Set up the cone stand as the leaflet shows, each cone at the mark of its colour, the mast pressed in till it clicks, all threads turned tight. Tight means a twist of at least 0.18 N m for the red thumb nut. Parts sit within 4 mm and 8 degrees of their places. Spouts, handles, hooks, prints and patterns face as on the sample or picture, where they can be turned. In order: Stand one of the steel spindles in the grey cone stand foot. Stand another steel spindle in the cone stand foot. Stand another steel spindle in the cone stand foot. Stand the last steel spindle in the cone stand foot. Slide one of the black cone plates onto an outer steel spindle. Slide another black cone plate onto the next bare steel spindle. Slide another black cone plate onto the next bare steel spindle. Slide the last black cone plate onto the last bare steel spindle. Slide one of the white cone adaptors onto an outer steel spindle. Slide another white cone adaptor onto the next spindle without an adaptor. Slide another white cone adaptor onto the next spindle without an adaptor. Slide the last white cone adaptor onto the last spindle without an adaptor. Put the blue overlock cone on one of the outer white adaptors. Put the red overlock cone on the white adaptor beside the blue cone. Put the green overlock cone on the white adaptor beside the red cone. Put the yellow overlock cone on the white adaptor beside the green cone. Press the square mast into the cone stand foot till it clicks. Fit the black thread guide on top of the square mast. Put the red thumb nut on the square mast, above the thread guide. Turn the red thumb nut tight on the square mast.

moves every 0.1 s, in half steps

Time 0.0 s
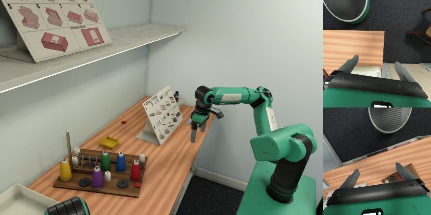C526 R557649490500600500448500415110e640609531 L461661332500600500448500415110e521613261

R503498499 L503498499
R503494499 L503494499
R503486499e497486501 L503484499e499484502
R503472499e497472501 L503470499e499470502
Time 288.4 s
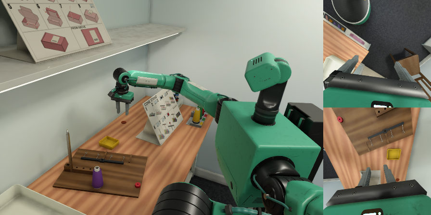C526 R457647531503600507404501527039e536614576 L512615299500600500508500400110e603568276

R412484433496486501500
R411486431497486503500
R411486431497486503500
R412486433496486501497
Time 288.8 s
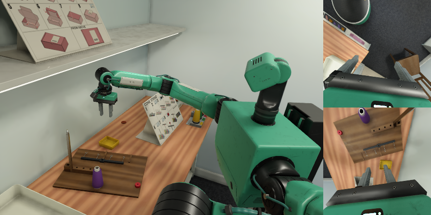C526 R438644517502600504402501517039e518613562 L512616298500600500508500400110e603568276

R410484434496486501500
R409486432497486503500
R409488432497488503500
R413490435497488503500
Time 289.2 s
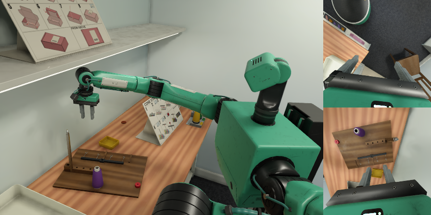C526 R418642502501600502400501508036e502610542 L512616298500600500508500400110e603568276

R419492439496488501500
R426498447498492501497
R433504453499496503497
R450512466
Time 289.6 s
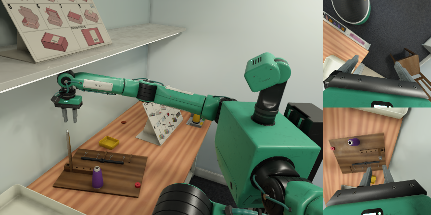C526 R403642490501600500400501503033e492606518 L512616298500600500508500400110e603568276

R475522484
R490520497
R500512504
hold
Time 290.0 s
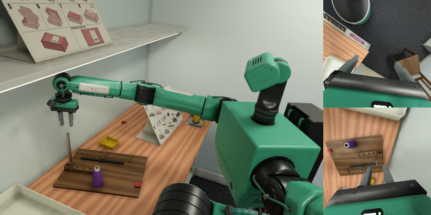C526 R400645489500600500400500503033e490606511 L512615298500600500508500400110e603568276

hold
hold
hold
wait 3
R506500504
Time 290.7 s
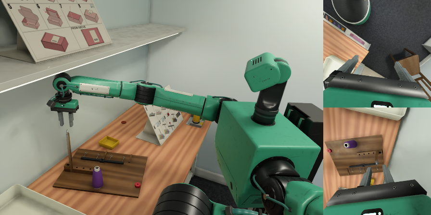C526 R400646489500600500400500503033e490606511 L512616298500600500508500400110e603568276

R507500506
hold
hold
hold
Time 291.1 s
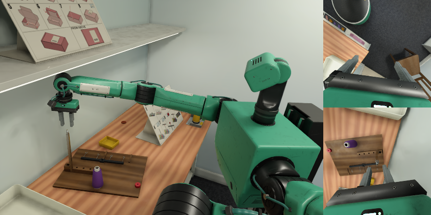C526 R401646489500600500400500503033e490607512 L512616298500600500508500400110e603568276

R504510499502498499500
R503526497501496497500
R504546499
R503558501
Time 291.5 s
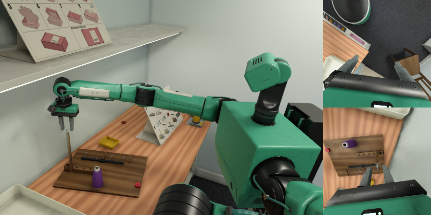C526 R401653489501600501400501501033e490609512 L512616298500600500508500400110e603568276

R503564503
R503562503
R505560502
R503554501
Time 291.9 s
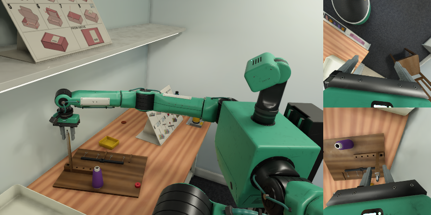C526 R401666489501600501400501501033e490616513 L512616298500600500508500400110e603568276

R503542501
R503526501
R505512502
hold
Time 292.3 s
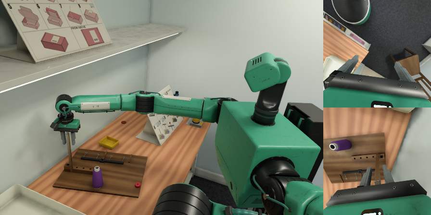C526 R401672489501600501400501501033e490620513 L512616298500600500508500400110e603568276

hold
R503498501500500500467
hold
hold
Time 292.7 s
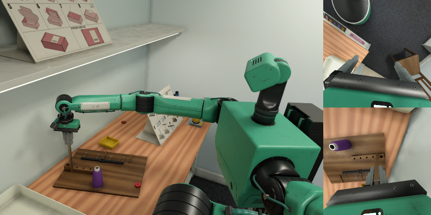C526 R401672489501600501400501501012e490619513 L512616298500600500508500400110e603568276

hold
hold
hold
R504482500
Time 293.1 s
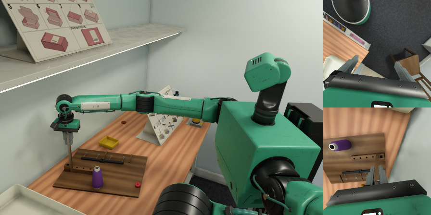C526 R401671489501600501400501501011e490620514 L512616298500600500508500400110e603568276

R505460502
R507430502
R515412505
R543410518
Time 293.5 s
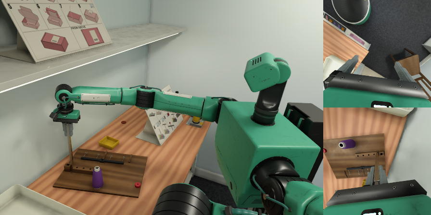C526 R402657489501600501400501501011e491613515 L512616298500600500508500400110e603568276

R572428532
R595450545498502501500
R605468545497504499500
R610480545497506499500
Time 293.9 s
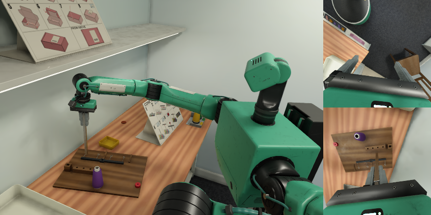C526 R422647497500600500400500503011e500612538 L512615299500600500508500400110e603568276

R609486544
R610492545499504498500
R610494546499506498500
R612498547499506498500
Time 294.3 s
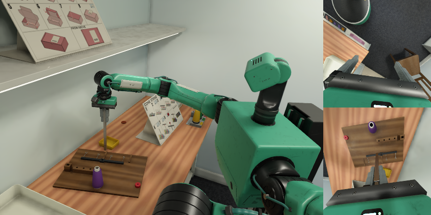C526 R444645507500600500400500506011e515614558 L512616298500600500508500400110e603568276

R612498545499506498500
R612498545499506498500
R610498545499506498500
R610498545
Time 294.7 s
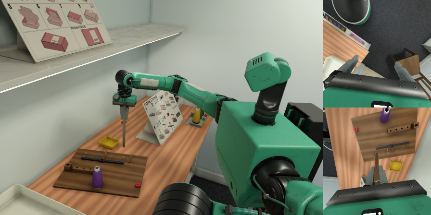C526 R467645516500600500401500510011e532615573 L512615298500600500508500400110e603568276

R610498545499504498500
R610498545499506498500
R609498548499506498500
R606498553500506500500
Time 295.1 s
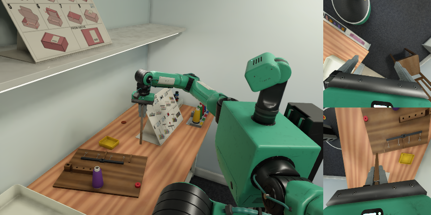C526 R489645526501600500401501514011e554614584 L512615299500600500508500400110e603568276

R603496557
R601496562499504498500
R596496566499506498500
R592496572500506500500e637490509
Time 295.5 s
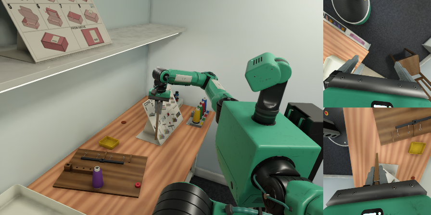C526 R510645539501600500402501517011e581611590 L512615299500600500508500400110e602568276

R589496575500506500500e637496499
R586498578
R580498585502504499500
R575496589502506499500
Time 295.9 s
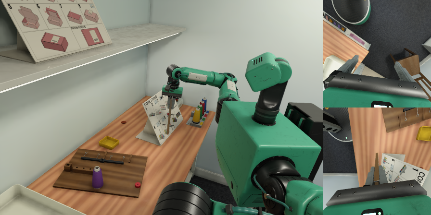C526 R527644556500600500402500521011e610610587 L512615299500600500508500400110e602568276

R570496593500506500500e605480466
R567496596500506500500e595476463
R562496598e580468463
R556496601502504499500e566466466
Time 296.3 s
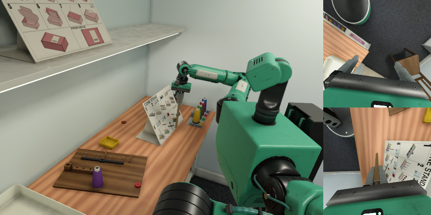C526 R539644574500600499403500524011e631605580 L512615299500600500508500400110e602568276

R550494603502506499500
R550494607502506499500
R547496606500504500500
R547498604500504500500e518504491
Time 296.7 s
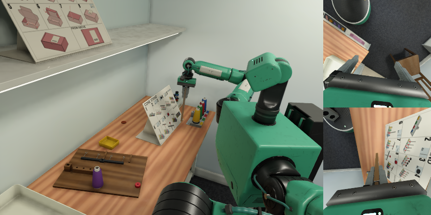C526 R551644599500600499404501528011e639601575 L512615299500600500508500400110e602568276

R547498606502506499500e512502493
R547496606502506499500e502504499
R547496606502506499500
R545496605
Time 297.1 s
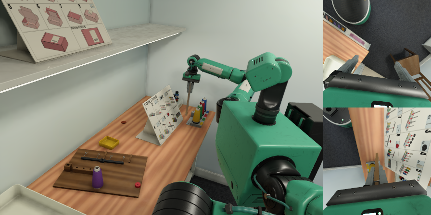C526 R561643622500600499405501532011e640602575 L512615299500600500508500400110e602568276

R546496607500504500500
R545496605500506500500e475502514
R545498605502506499500e467506519
R545502605502504499500
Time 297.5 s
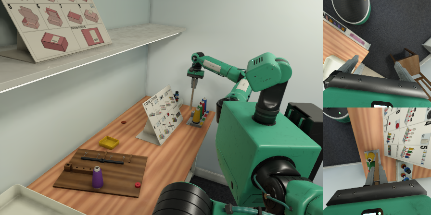C526 R571643644500600499406501535011e635602577 L512615299500600500508500400110e602568276

R545504605502504499500
R543510601502506499500
R539516596
R534524581502502499500
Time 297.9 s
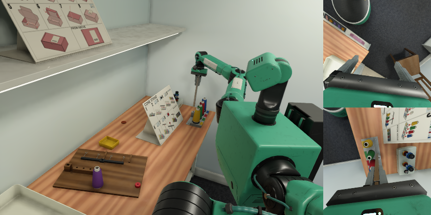C526 R580646665500600499408500538011e623601583 L512615299500600500508500400110e602568276

R527532569
R519546550
R513556534
R506548515e480528510
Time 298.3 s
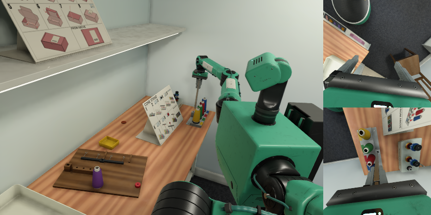C526 R584657675500600499408500538011e612605586 L512615299500600500508500400110e602568276

R501532504
R499516498
hold
R501498497
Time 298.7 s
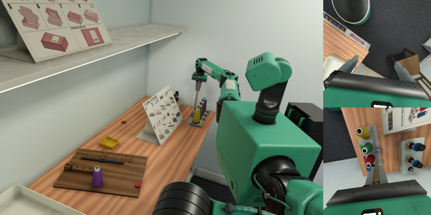C526 R584660675500600499408500538011e612608587 L512615299500600500508500400110e602568276

hold
R501498497
hold
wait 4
R500496496
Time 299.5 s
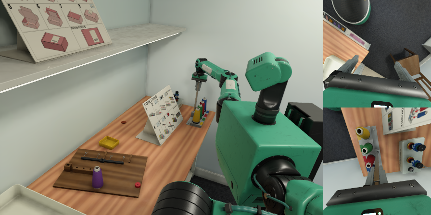C526 R584660675500600499408500538011e612608587 L512615299500600500508500400110e602567276

R500494494
hold
R503496497
hold
hold
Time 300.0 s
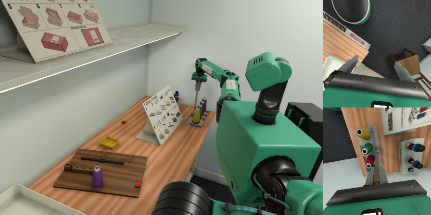C526 R584660675500600499408500538011e613608587 L512615299500600500508500400110e602567276

R501498497
R498500494
R495502493503500501500
R495504493
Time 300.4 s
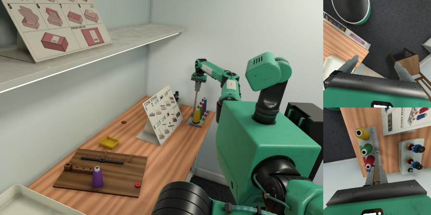C526 R583661674500600500408500538011e614608586 L512615299500600500508500400110e602567276

R498504494
R499506496
R501508497
R501510497
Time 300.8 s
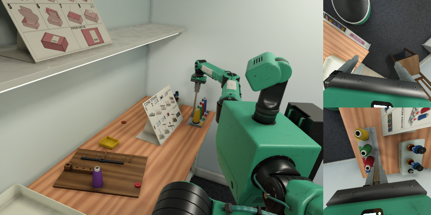C526 R582663674500600500408500538011e615609586 L512615299500600500508500400110e602567276

R501510497
R501514497
R502516499
hold
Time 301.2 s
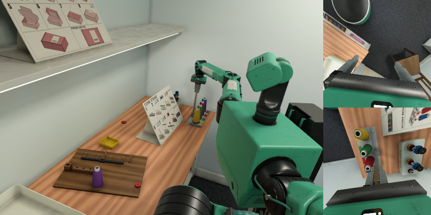C526 R582663673500600502408499538011e615609586 L512616298500600500508500400110e602567276

hold
hold
R503506501
R503494501
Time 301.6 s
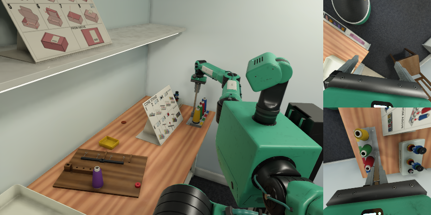C526 R582663673500600501408499538011e615609586 L512616298500600500508500400110e602568276

R503482503
R503472503
R503476501
hold
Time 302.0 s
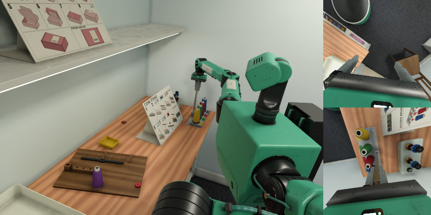C526 R582660674500600500408500538011e614607586 L512615299500600500508500400110e602567276

hold
hold
hold
hold
hold
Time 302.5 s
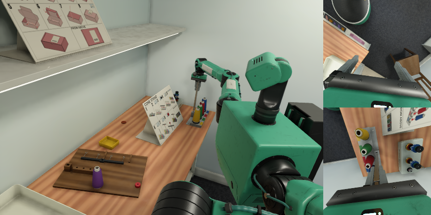C526 R582660674500600500408500538011e613607586 L512615299500600500508500400110e602567276

R503500497
R502504495
R500508496502500499500
R500508496
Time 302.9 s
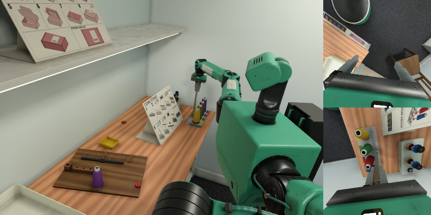C526 R582662674500600501408500538011e614608586 L512615299500600500508500400110e602567276

R501508497
R503506497
R501508497
R501508497
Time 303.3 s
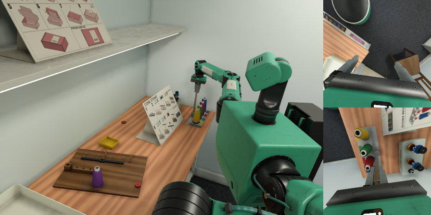C526 R582664674500600501408500538011e615608586 L512615299500600500508500400110e602567276

R502510499
R502512499
hold
hold
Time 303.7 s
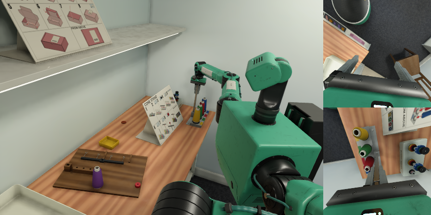C526 R582666674500600501408500538011e615609586 L512615299500600500508500400110e602567276

hold
R503508497
R504520499
R504528499e499518503
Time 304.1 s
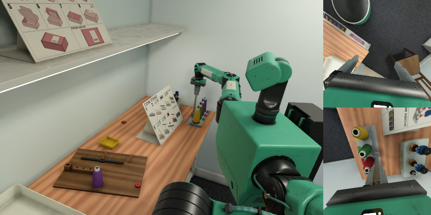C526 R582669674500600501408500538011e615610586 L512615299500600500508500400110e602567276

R502528499
R502524499
R504516499
R504514499
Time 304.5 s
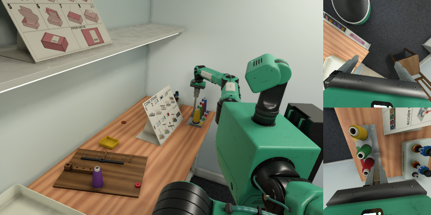C526 R583674674500600501408500538011e615613586 L512615299500600500508500400110e602568277

R502520499
R502526499
R501532502497500499500
hold
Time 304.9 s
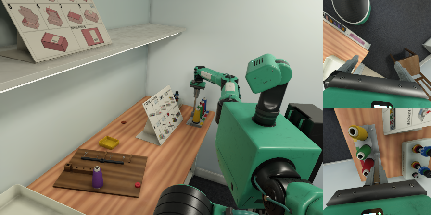C526 R582674674500600501408500538012e614613587 L512616298500600500508500400110e602568277

R504528500
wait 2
R504518500
R503510501
R504502500
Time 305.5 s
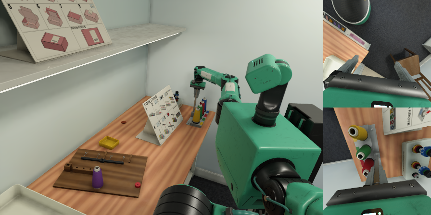C526 R582674674500600501408500538011e614613586 L512616298500600500508500400110e602568277

R504494500
R504492500
hold
hold
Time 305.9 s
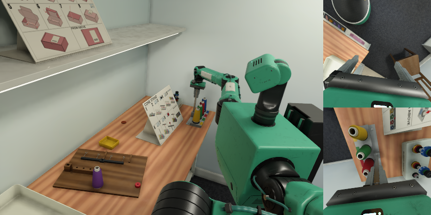C526 R582674674500600501408500538011e615613586 L512615299500600500508500400110e602568277

R504492499500500500510
hold
hold
hold
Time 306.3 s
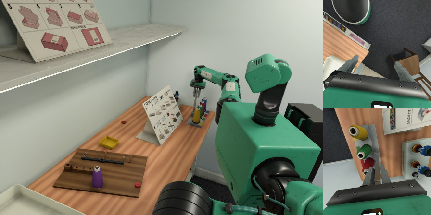C526 R583674674500600501408500538021e615612586 L512615299500600500508500400110e602568277

R502496499
R502484499
R502466499
R502436499
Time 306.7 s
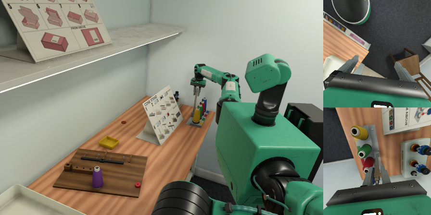C526 R583669674500600501408500538021e615611586 L512615299500600500508500400110e602568277

R501412497
R500396494
R495394487e499466498
R476408464
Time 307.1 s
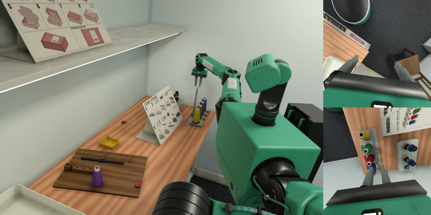C526 R581648672500600501408500538021e614603586 L512615299500600500508500400110e602568277

R455430438500502500500
R441458420500510500500
R434476412500516500500
R431490409498520501500e530498488
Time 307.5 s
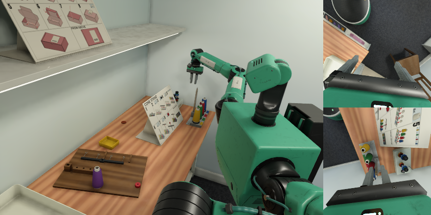C526 R568640656501600501411500545021e622599582 L512615299500600500508500400110e602568277

R431498409499522503503e526504490
R432504408499522503500e521506492
R432506408499522503500e511504496
R432506408499522503500e502502499
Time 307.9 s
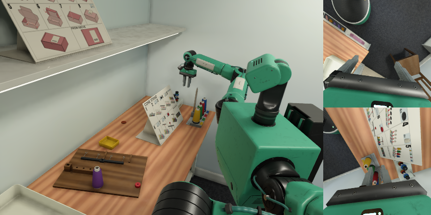C526 R554641638501600501419500559024e626599581 L512615299500600500508500400110e602568277

R430508407498522501500e496502501
R432508408498522501500e486506508
R431508409499522503500
R432510408499522503500
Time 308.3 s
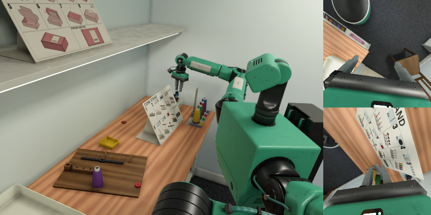C526 R539643619501600501430499571024e624600582 L512615299500600500508500400110e602568277

R432508408498522501503
R433508410498522501500
R433508410499520503500
R434508412499520503500e453516516
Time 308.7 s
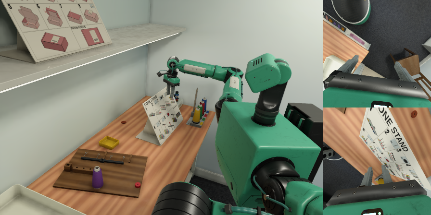C526 R524645600501600501442500581027e617600585 L512615299500600500508500400110e602568277

R434506412498522501500
R431508411498522501500
R433508410498522501500
R433508410499522503500
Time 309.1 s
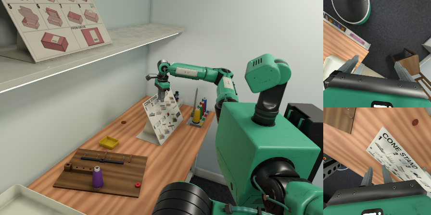C526 R509647581501600500456500590027e603604588 L512615299500600500508500400110e602568277

R434506412501522502500
R434506412500520500500
R433508410498520501503
R434508412498522501500
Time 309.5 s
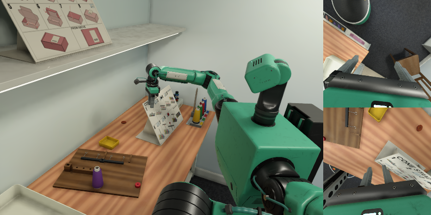C526 R495649562501600500470500595030e584610590 L512615299500600500508500400110e602568277

R434508412498522501500
R434508412501522502500
R434508412501522502500
R435510414500522500500e394530470
